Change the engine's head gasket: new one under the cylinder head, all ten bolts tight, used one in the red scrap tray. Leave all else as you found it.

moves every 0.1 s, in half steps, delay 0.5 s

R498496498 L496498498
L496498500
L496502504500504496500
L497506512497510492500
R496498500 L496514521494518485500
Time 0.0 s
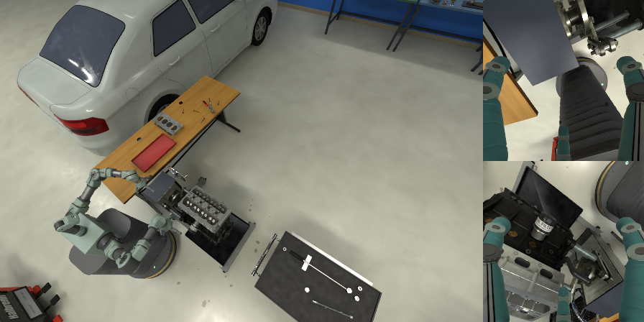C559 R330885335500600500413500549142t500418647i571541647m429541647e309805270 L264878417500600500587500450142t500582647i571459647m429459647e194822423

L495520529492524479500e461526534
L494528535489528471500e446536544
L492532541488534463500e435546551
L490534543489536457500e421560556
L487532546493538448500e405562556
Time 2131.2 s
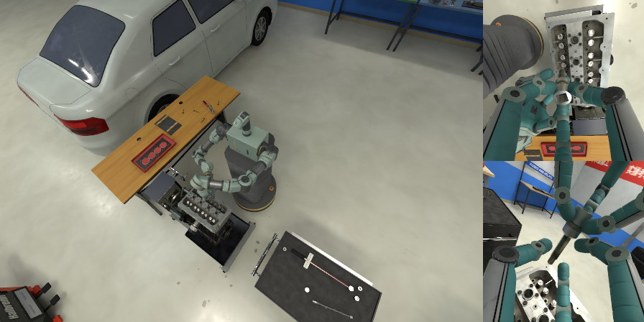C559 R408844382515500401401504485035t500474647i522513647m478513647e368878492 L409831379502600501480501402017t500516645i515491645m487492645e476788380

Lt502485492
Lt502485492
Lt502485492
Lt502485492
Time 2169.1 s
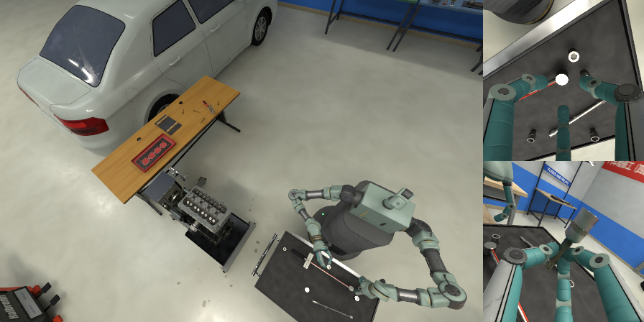C559 R598868268513500401401504487003t500485646i502505644m493504643e571885391 L651886238500600501583501444049t500532646i528484646m472484646e718805235

R478498518 L478498518e471500511 B501513500
R480498518 L478498518e473504509 B501513500
R482496518 L482498518e475504509 B501512500
R484496516 L484496516 B500511500
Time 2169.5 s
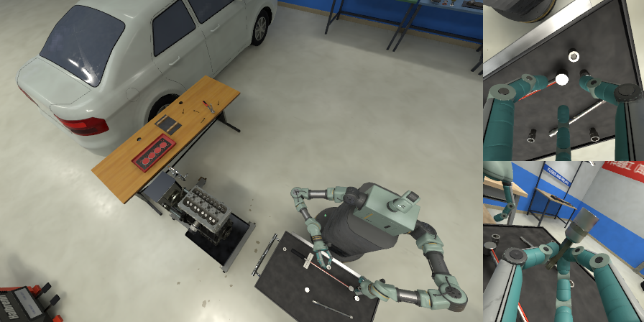C559 R598868268513500401401504487003t500485646i502505644m493504643e575881394 L651886238500600501583501444049t500532646i528484646m472484646e718804233

R487496513 L487498513 B500509500
R489496513 L489498513 B500508500
R489496513 L489498511 B500507500
R491498509 L493498509 B500506500
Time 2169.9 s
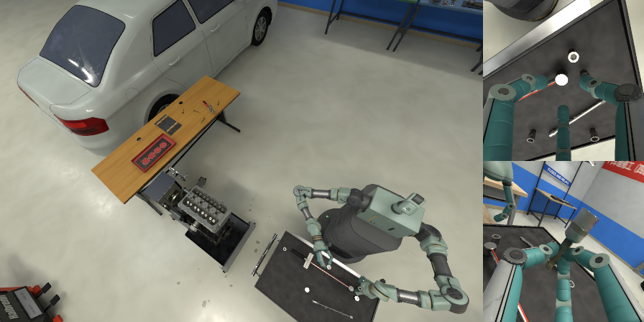C559 R598868268513500401401504487003t500485646i502505644m493504643e580875395 L651886238500600501583501444049t500532646i528484646m472484646e718803231

R495496507 L495498507 B501505500
R498498504 L498498504
R500496504 L498498502
hold
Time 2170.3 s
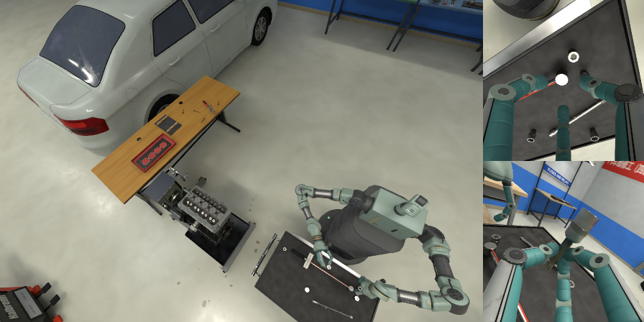C559 R598868268513500401401504487003t500485646i502505644m493504643e582873396 L651885238500600501583501444049t500532646i528484646m472484646e718803231

hold
hold
hold
hold
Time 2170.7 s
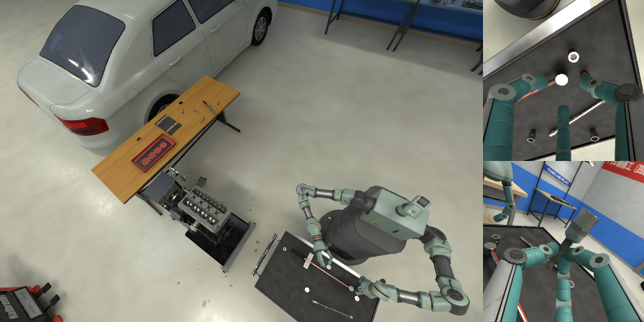C559 R598868267513500401401504487003t500485646i502505644m493504643e583871396 L651886238500600501583501444049t500532646i528484646m472484646e718804230

R504498500
hold
hold
R530516499493504493500 L494518499
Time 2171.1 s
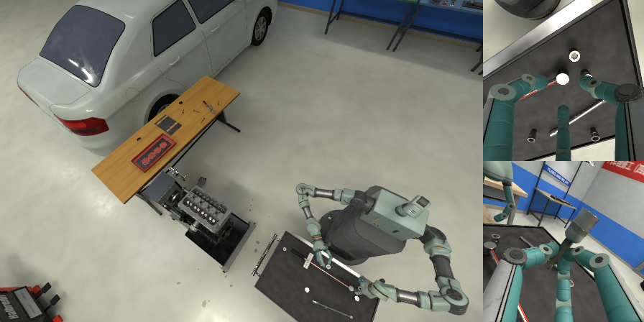C559 R597868268513500401401504487003t500485646i502505644m493504643e583871396 L650886238500600501583501444049t500532646i528484646m472484646e717804230

R554534494486508485500 L483540496498500498500
R578554494480512478500 L475562495498500496500
R578558494477514474500 L473568495498502496500
R582560493477516474500 L471570495498502496500
R584560493477516472500 L471570495496502496500
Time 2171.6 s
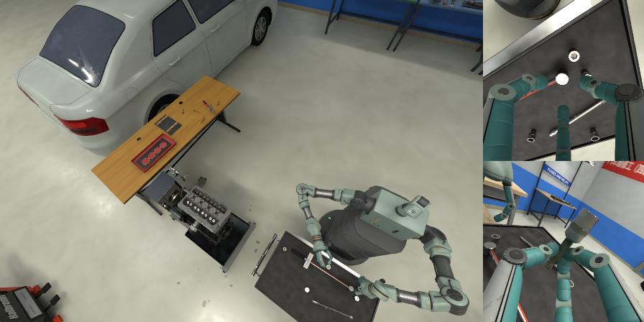C559 R597868268513500401401504487003t500485646i502505644m493504643e583871396 L650886238500600501583501444049t500532646i528484646m472484646e717804230

R588560493477516474500 L479552496
R588562493475514474500 L490528499
R568546495482512480500
R540524496
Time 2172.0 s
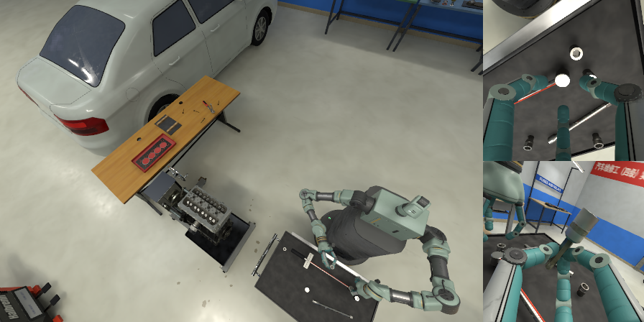C559 R607875267507490401401514492003t500485646i502505644m493504643e596897393 L646894237502600500583499444049t500532646i528484646m472484646e712810230

hold
hold
L500498500
hold
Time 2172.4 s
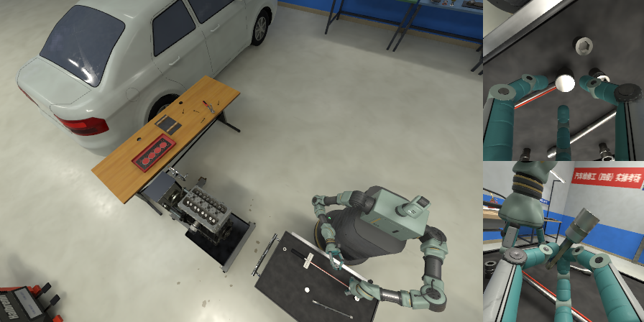C559 R621886265495476403404529498003t500485646i502505644m493504643e627923389 L642905236503600498582496443049t500532646i528484646m472484646e705818231

R504496502
hold
hold
hold
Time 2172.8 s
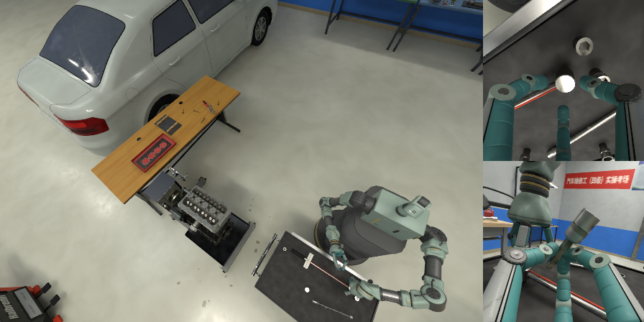C559 R625890265491472404406534499003t500485646i502505644m493504643e639927388 L642905236503600498582496443049t500532646i528484646m472484646e705818231

L504510500
L504522500
L504534500
L504534500
L504530500
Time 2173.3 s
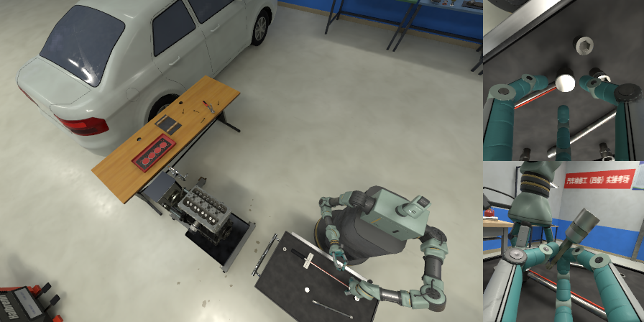C559 R626889265491472404406534499003t500485646i502505644m493504643e638927388 L642905236503600498582496443049t500532646i528484646m472484646e705818231

L504522500
L504518500e494514501
L504516502e494512501
L502512500e492508503
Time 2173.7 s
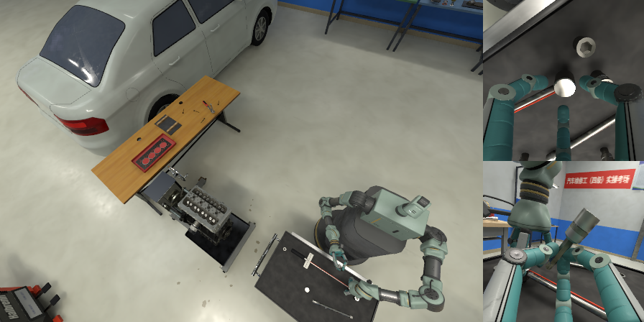C559 R626890265491472404406534499003t500485646i502505644m493504643e638927388 L642910236503600498582496443049t500532646i528484646m472484646e704821230

Le496508500
hold
hold
hold
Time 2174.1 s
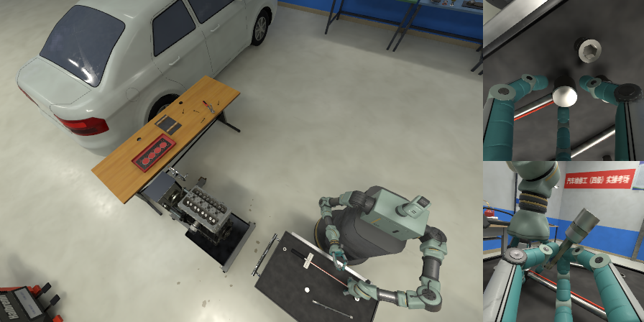C559 R626890265491472404406534499003t500485646i502505644m493504643e638927388 L642913235503600498582496443049t500532646i528484646m472484646e704823230

Lt500496500i497502500m503502500
Li496502500m504502500
Lt500495500i496502500m504502500
Lt500495500i496502500m504502500
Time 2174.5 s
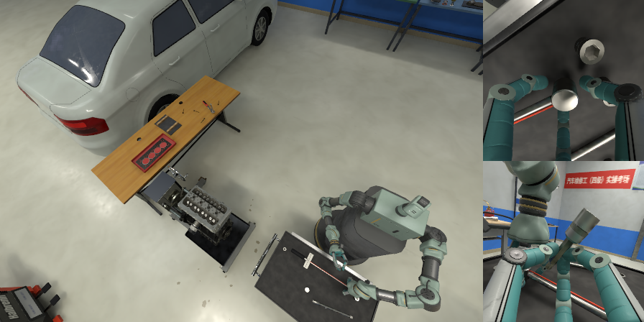C559 R626890265491472404406534499003t500485646i502505644m493504643e638927388 L642915235503600498582496443049t500532646i528484646m472484646e703824230

Lt500496500i496502500m504502500
Lt500496500i496502500m504502500
Lt500501500i496502500m504502500
Lt500501500i496503500m504503500
Li496503500
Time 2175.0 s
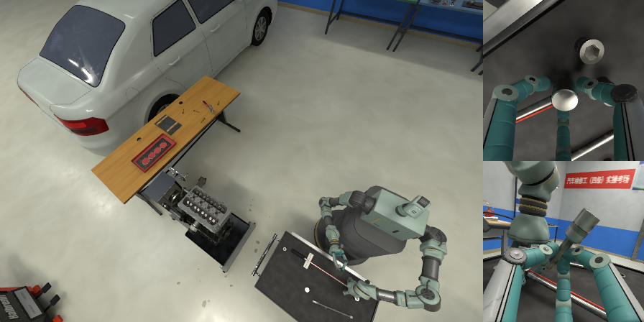C559 R626889265491472404406534499003t500485646i502505644m493504643e638927388 L642915235503600498582496443039t500527646i523486646m476486646e704824230

Li501500500m504503500
Lm504502500
hold
Lt500499500i498501500m501500500
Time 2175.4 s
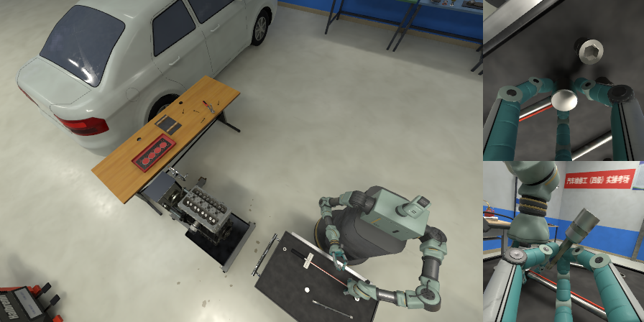C559 R626889265491472404406534499003t500485646i502505644m493504643e638927388 L642915235503600498582496443033t500526647i520488647m480488646e704824230

Lt500489496i485508493m512507493
Lt500482493i478513488m519512488
Lt500480491i476514485m523514485
Lt500478489i473516482m525515482
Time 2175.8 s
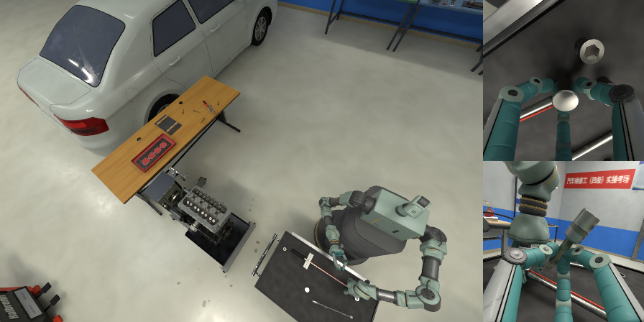C559 R626890265491472404406534499003t500485646i502505644m493504643e638927388 L642915235503600498582496443030t500527647i520488647m484490647e704824230

Lt500477488i471517480m526516481
hold
Lt500476487i470519478m527517479
Lt500473485i467521474m530519475
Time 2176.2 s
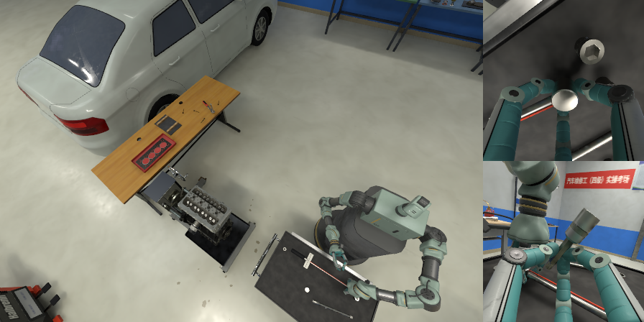C559 R626890265491472404406534499003t500485646i502505644m493504643e638927388 L642915235503600498582496443025t500524646i518489646m487491645e703824230

Lt500470482i464522469m533521470
L502494502t500469481i463523467m534522468
L502486502500500498500
L500476504498500496500m534521469
L500462504495500494500
L498452504493500491500
L495436507491500487500
L491422509488500483500e468468536
L485406514486500481500e462468542
L482398516486500477500e457474549
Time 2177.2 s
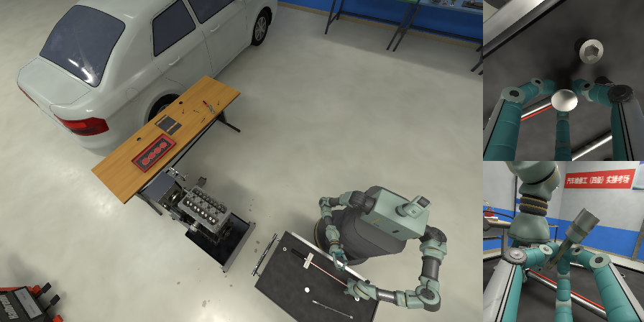C559 R626890265491472404406534499003t500485646i502505644m493504643e638927388 L642914235504600498582495443023t500523645i517489646m487491645e703823231

L478394518484500478500e446474558
L474394521483500476500e442488560
L470398523484500478500e440496565
L470406525486500477500e437508569
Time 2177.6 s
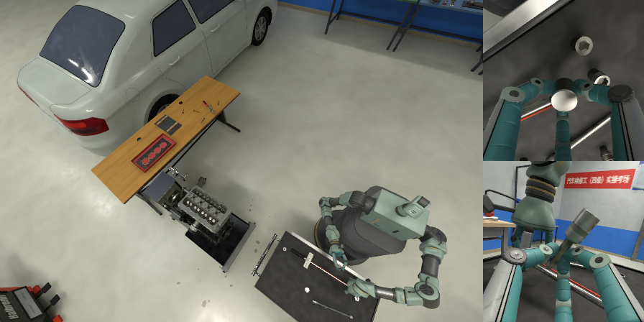C559 R626890265491472404406534499003t500485646i502505644m493504643e638927388 L641904236511599492581486443023t500523645i517489646m488491645e699817235

L472420523486500481500e441508571
L476432521488500483500e445510570
L482446518491500487500e455520555
L485460514493500491500e466532538
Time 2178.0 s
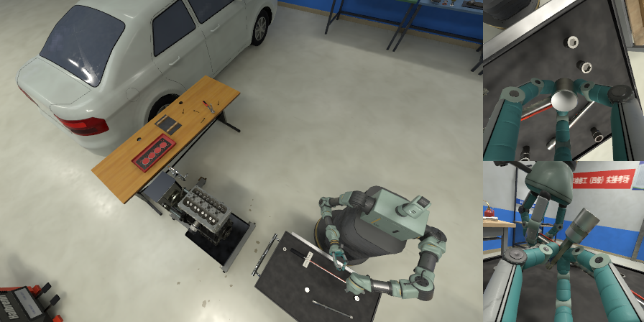C559 R626889265491472404406534499003t500485646i502505644m493504643e638927388 L638887238524596483578471445023t500523645i517489646m488491645e692812244

Re490498499 Le478532516
Li463524467m533522469
R504496500e482494500 L504496500
Re482494500
